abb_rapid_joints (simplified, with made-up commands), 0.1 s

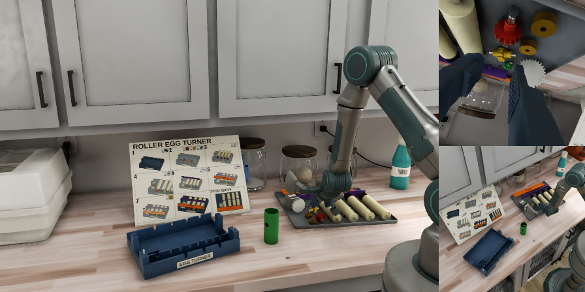R joints 7 41 131 24 -41 -6, 586 -131 76, 67 -35 -66, 45 89 -2, 37. Torso joints 416. Base. Camera -284 816 648, 83 -50 -26, -52 -85 -2
MoveAbsJ [6.6,40.9,130.8,24.0,-41.3,-5.6], v10, fine, tool0;
g_MoveTo 37.2;
Set_torso [415.7];
Set_base [0.0,0.0,0.0];

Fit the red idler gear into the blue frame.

MoveAbsJ [6.6,42.4,130.8,22.6,-43.6,-3.5], v80, fine, tool0;
Set_base [0.1,-0.1,0.0];
